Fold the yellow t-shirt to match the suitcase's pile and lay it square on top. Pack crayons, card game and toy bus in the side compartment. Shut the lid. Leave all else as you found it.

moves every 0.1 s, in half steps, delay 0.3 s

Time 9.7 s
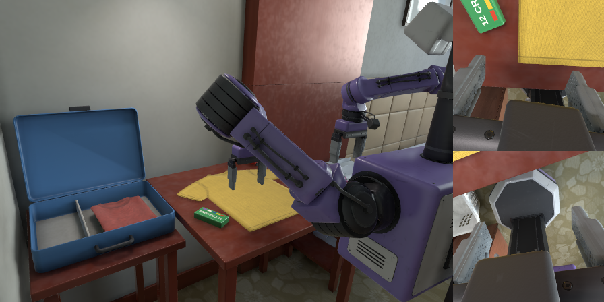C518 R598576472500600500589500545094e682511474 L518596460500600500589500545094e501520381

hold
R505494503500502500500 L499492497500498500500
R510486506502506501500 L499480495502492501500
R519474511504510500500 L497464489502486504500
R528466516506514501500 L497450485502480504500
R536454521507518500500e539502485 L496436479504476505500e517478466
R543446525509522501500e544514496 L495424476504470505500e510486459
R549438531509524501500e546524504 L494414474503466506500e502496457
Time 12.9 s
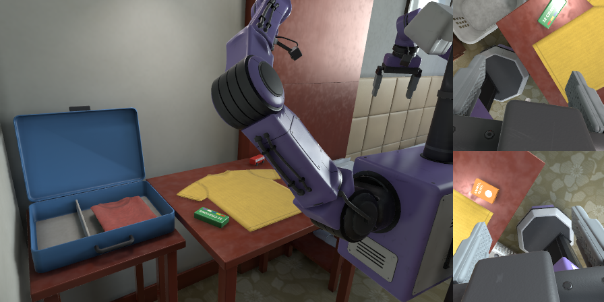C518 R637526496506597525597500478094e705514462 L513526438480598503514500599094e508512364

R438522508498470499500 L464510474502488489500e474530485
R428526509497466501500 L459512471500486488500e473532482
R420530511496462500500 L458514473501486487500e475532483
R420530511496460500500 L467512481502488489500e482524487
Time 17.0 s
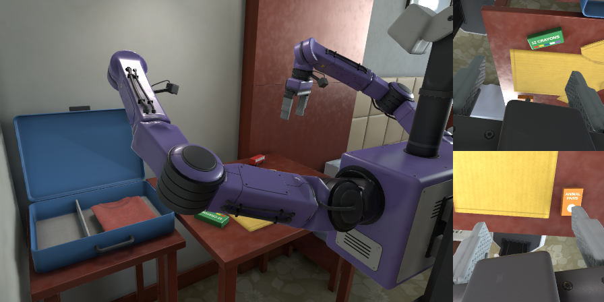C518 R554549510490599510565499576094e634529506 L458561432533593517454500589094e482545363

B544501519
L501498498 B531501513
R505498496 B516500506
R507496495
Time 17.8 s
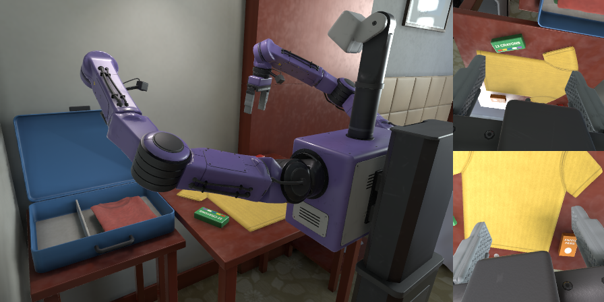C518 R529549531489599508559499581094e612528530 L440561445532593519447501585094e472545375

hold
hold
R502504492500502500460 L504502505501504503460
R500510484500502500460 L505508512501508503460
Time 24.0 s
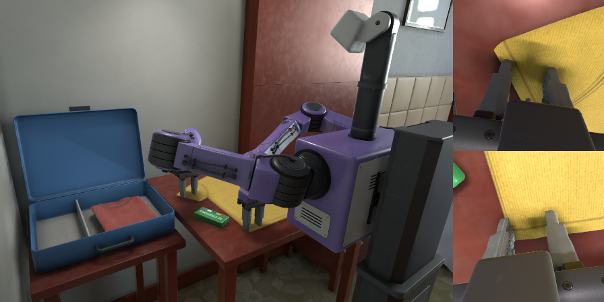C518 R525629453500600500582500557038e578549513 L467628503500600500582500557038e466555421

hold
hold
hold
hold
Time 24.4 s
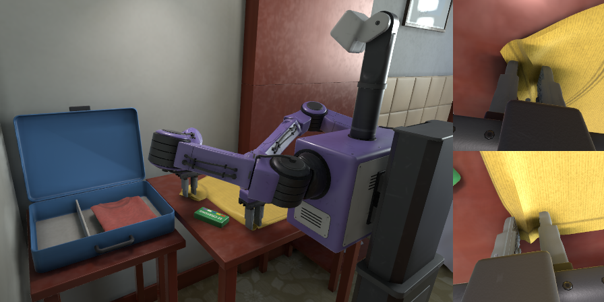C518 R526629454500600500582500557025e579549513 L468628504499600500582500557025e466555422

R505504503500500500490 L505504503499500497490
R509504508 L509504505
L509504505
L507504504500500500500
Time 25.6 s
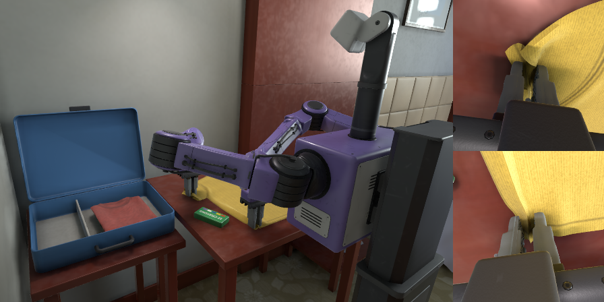C518 R527628454500600500582500557015e580549514 L469628504500600500582500557015e466556422

L506504506500500500495
L505504503
hold
hold
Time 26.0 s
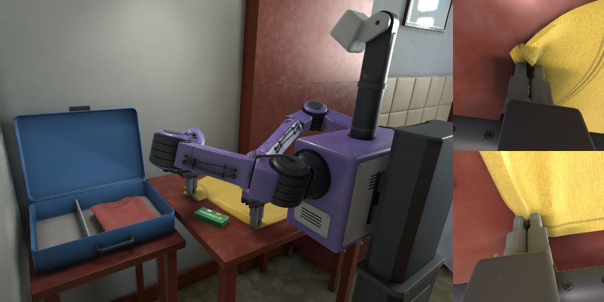C518 R528628455500600500582500557006e581549516 L470628505499600500582500557007e466556423

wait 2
R502500501499500502500 L503496502498500499500
R502498501498500503500 L505488503497500501500
R503494502494500506500 L509478505496500502500
R505490503493500508500 L510468506497500505500
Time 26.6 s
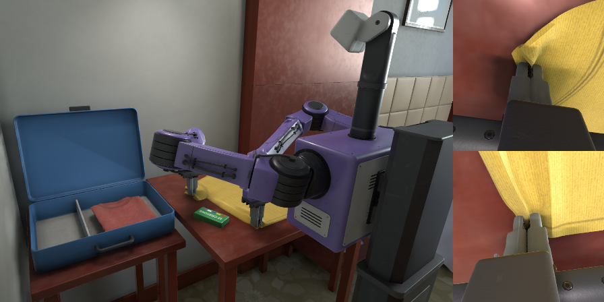C518 R528628455500600500582500557005e581549516 L470628505499600500582500557004e466556423

R505486503492500509500 L514460508497500505500
R507484504493500512500 L516454512496500507500
R507482504492500514500 L523452516493500508500e514476524
R509482505491500516500 L528448519493500508500
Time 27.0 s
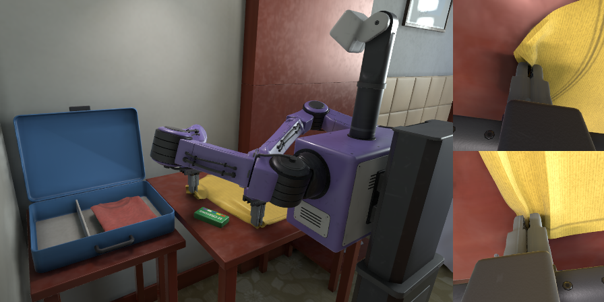C518 R529627456496600497582505557005e583549519 L472624506498600499582503557004e467553425

R512482507488500516500 L535448523492500509500
R513482510487500518500 L540446528494500510500
R515482511487500518500e545512542 L546450532494500510500
R515482511487500518500 L552454535494500510500
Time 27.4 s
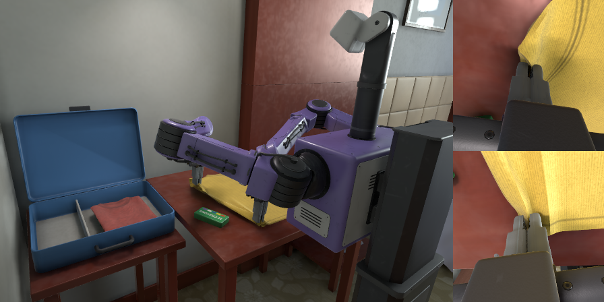C518 R530624456488599492581514556005e588548523 L476616509494600495582508557004e470549429

R516484512487500518500 L555462537492500509500
R518486513487500518500 L557468538492502509500e543476557
R518490513487500518500 L559476539492502509500e546480559
R519492511487500518500 L560482540494500510500e548486560
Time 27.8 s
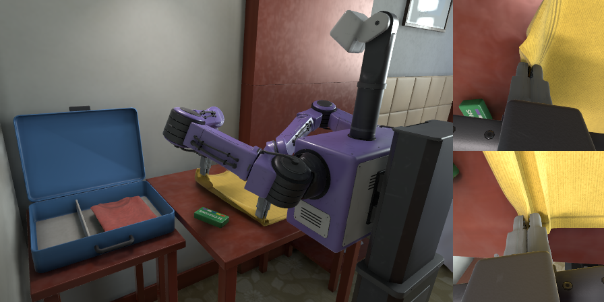C518 R532622458478596485579526555005e595550530 L483609514488599492581515556004e475543437

R519494511487500518500 L561492542494500510500e552492562
R521496512487500518500 L561500542494500510500e554496562
R520500514487500518500 L562508541494500510500e558502564
R518502513487500518500 L560514540494500510500e560506560
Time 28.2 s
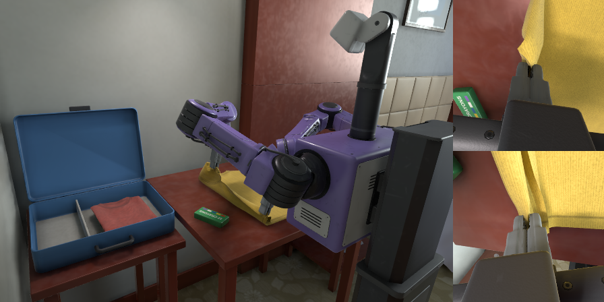C518 R535620460468592479576538553005e604553536 L493605520483598488580521555004e483540446

R518504513487500518500 L557520538494500510500e561510558
R517506510487500518500 L555526537494500510500e560518556
R517508510487500518500 L550534534494500510500
R516510509487500518500 L546542532494500510500
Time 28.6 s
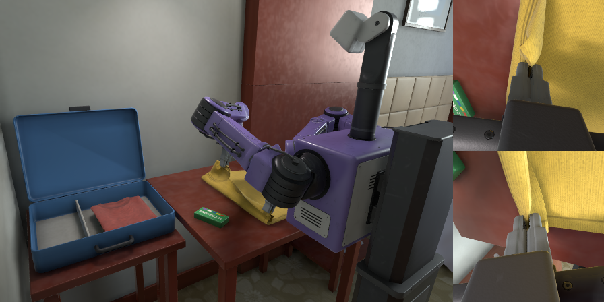C518 R538620462459587472572549550005e613558541 L502607527477596484579528555004e492541456

R513510510488500516500 L541544529494502510500
R512510507488500516500 L537546524494502510500
R509510505491500516500 L530544520495500509500
R508510502492500514500 L523544516495500509500
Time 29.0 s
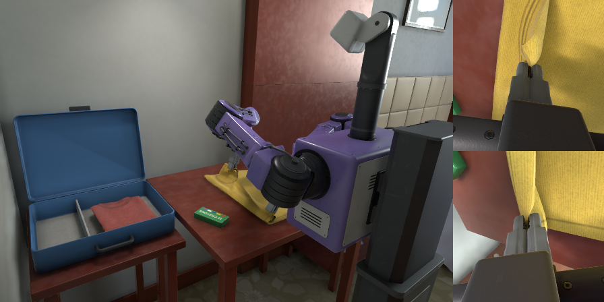C518 R540621464451581466566559546005e622564544 L510613532472594480577534553004e501545464

R505510503493500512500 L518538513496500507500
R505510503492500509500 L514534508
R503508502493500508500 L510526506497500505500
R502506501496500507500 L507522504
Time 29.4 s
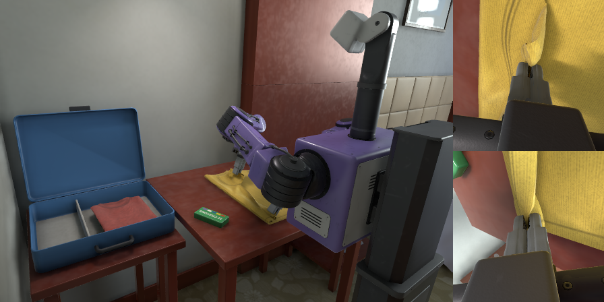C518 R542623465445575462561566543005e629570545 L514620535467592477576540552004e509550469

R500504500497500505500
hold
L500502500
R500500500
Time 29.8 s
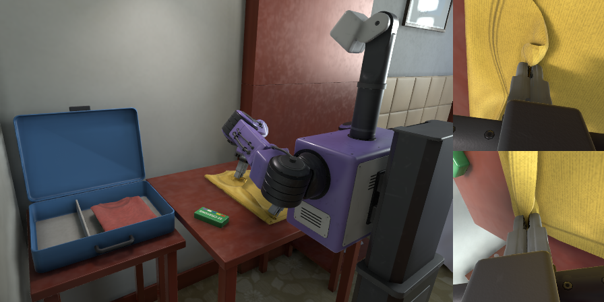C518 R542624465442571460558570541005e633573545 L516624536466591476575542551004e512553471

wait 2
R503498502502500497521 L505498503500500500522
R507498504504500493500 L508496507e507508504
R510496506509500489500 L515494511e515510506
R514494508510500487500 L518492513e520512509
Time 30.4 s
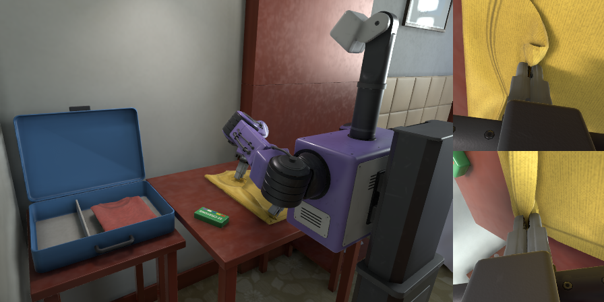C518 R542624465442571460558571540005e633573545 L516624536465591476575542551004e512553471

R516494512512500484500 L524490514
R521492515514500480500 L526486515
R524492519516500477500 L527484518501500498500
R527490521518500473500e478446494 L527482518502500497500
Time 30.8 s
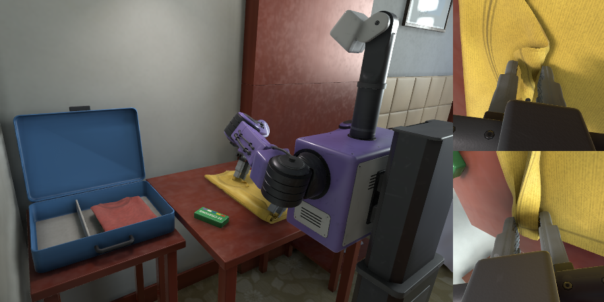C518 R544624466446575463562566543026e632568545 L518623538466591476575542551026e515554472

R530484524519500472500e481442493 L525478517506500494500
R530476529520500470500e483438493 L521474515508500491500
R529466533521500468500 L518470513510500487500
R530460536521500468500 L515470511510500487500
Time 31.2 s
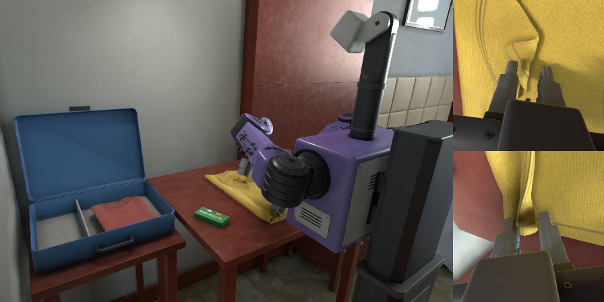C518 R548622469456585470570553548026e629560545 L522621541466591476575541552026e519555474

R531456539520500470500 L514468508511500485500
R533454542519500472500 L510468506511500485500
R540456551517500475500e525450489 L504466500509500484500
R548460560515500479500e547468495 L499466495508500486500
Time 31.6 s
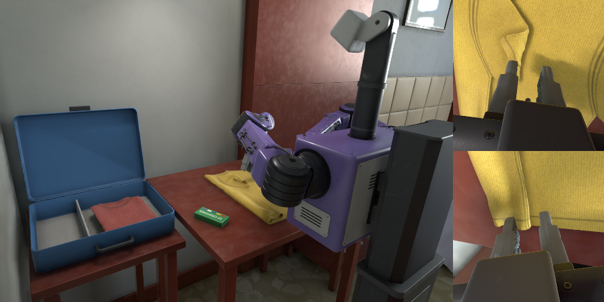C518 R552617474471593480577536553026e627549543 L525616543472594481577534554026e518552473

R554464571512500484500 L491464488508500486500
R559468578510500487500 L487462483510500487500
R563470583507500488500 L483462478510500487500e440472468
R563470583507500488500 L481462477508500486500e440478463
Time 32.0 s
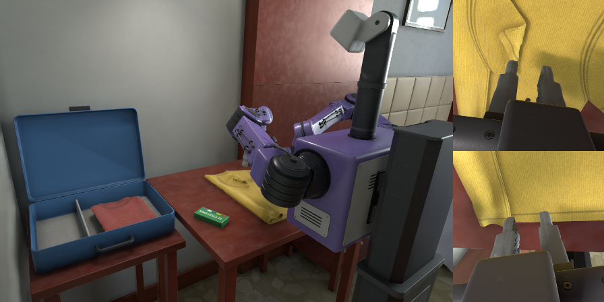C518 R559610483483598489581520555026e633542542 L525611543480597486580525555026e512547470

R563470583507500488500 L479462476508500486500
R564470581507500488500e589510487 L479464476507500488500
R564472581508500491500 L479464476507500488500
R562472580508500491500 L481464477507500488500
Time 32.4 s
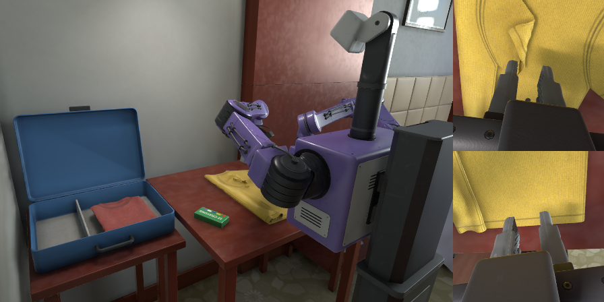C518 R568605495489599492582513556026e649542541 L523605539487599491581516556026e502543464

R558474575508500491500 L482466480507500488500
R553476568506500490500 L482470480506500490500
R545480558505500491500 L484474484505500491500
R537482552504500493500 L486478485504500493500
